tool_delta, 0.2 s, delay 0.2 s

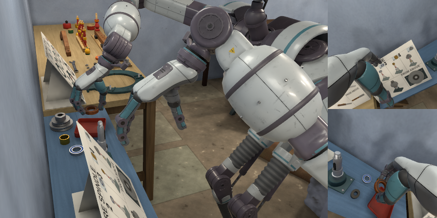R -255 548 986, 0 100 1, -93 0 -37, 47, tips 21 23 153, 34 90 154, 9 90 154. L -10 370 576, 0 100 0, 92 0 39, 119, tips 22 14 152, 30 -130 154, 6 -130 154. Base. Camera 703, 2 48 88, 100 -4 0

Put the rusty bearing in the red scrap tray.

R428501567500500500485t502520496i499492499m500490497 L500500500500500500500 B500500500
